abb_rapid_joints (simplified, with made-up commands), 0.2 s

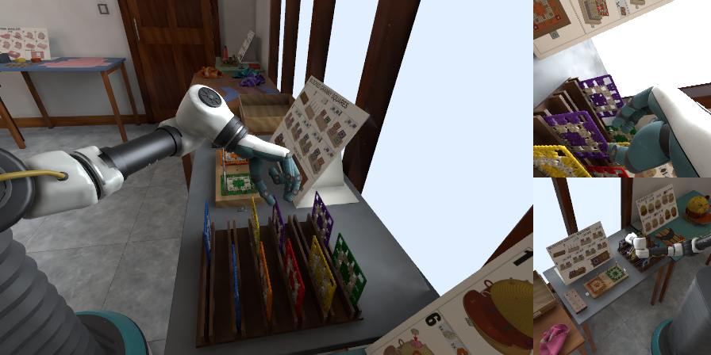R joints 6 31 80 -22 -77 45, 380 -586 132, -32 -41 -86, 63 -76 13, 20, tips 15 29 124, 24 64 125, 6 64 125, -10 40 65, -22 39 59. Torso joints 444. Base. Camera -1 -700 445, 78 29 -56, 37 -93 3
MoveAbsJ [5.5,30.8,80.1,-21.9,-76.8,44.7], v10, fine, tool0;
g_MoveTo 19.8;
Set_thumb [14.8,29.3,124.5];
Set_index [23.7,64.1,125.4];
Set_middle [6.1,64.0,125.3];
Set_ring [-9.8,40.5,65.5];
Set_little [-21.7,39.1,59.1];
Set_torso [444.3];
Set_base [0.0,0.0,0.0];

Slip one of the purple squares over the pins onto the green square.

MoveAbsJ [6.5,30.8,78.7,-21.5,-78.3,48.1], v30, fine, tool0;
g_MoveTo 20.0;
Set_thumb [15.0,29.7,124.5];
Set_index [23.6,64.2,125.3];
Set_ring [-9.8,40.5,64.9];
Set_little [-21.4,39.0,58.5];
